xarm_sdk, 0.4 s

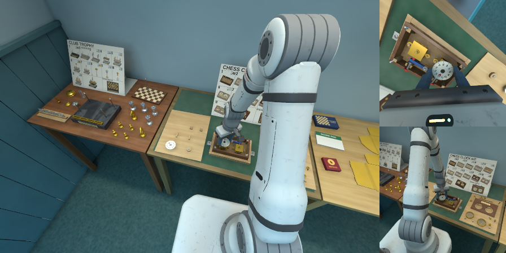R 470 88 69, 0 0 -100, -59 80 0, 53. Base. Camera -3 166 764, 60 13 -79, 21 -98 0
arm.set_servo_cartesian([469.9, 88.4, 69.3, 179.9, 0.2, -143.6])
arm.set_gripper_position(406)
base.move(0.0, 0.0, 0.0)

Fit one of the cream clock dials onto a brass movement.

arm.set_servo_cartesian([469.7, 89.7, 67.2, 179.8, 0.2, -143.9])
arm.set_gripper_position(361)
